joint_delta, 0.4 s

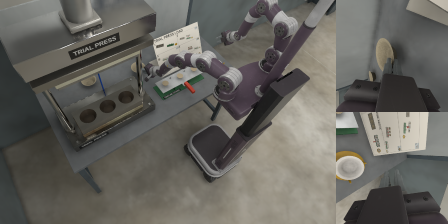R joints -1 13 50 107 1 -34 -90, 494 -185 1063, 70 0 -71, 71 0 70, 16. L joints 16 82 26 44 -1 -25 -89, 672 367 872, 77 22 -60, -57 -17 -80, 7. Torso joints 865. Base. Camera -354 948 2209, 40 -34 -85, -56 -82 7

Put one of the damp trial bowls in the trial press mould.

R500499500501500499500500 L499425551566502459498493 B500500500
